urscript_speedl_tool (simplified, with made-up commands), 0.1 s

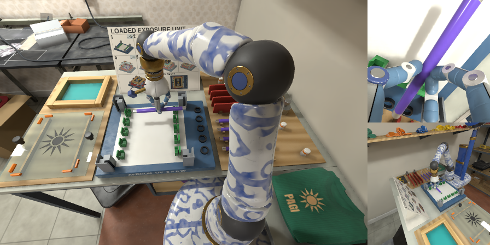R -97 480 436, -1 100 -3, -8 3 100, 8, tips 0 -17 146, 6 8 143, -6 8 143. Base. Head -5 53. Camera 581, 0 80 60, 100 0 0

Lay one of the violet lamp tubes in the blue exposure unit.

speedl(in_tool([0.116, 0.073, 0.070, 0.00, 0.00, 0.00]), a=5)
rq_move(255)
set_thumb([0.000, 0.000, 0.000])
set_index([0.000, 0.000, 0.000])
set_middle([0.000, 0.000, 0.000])
set_base([0.000, 0.000, 0.00])
set_head([0.00, 0.00])
